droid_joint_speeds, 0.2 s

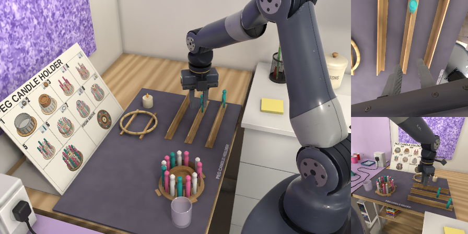R joints 12 38 84 0 58 26, 521 -94 918, 0 0 -100, -60 -80 0, 30. Torso joints 480. Base. Camera -78 623 1567, 56 -57 -60, -72 -70 -1

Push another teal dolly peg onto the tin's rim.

[0.23, 0.28, -0.45, 0.01, 0.19, 0.45, 0.73, 0.000, 0.000, 0.000, 0.00]
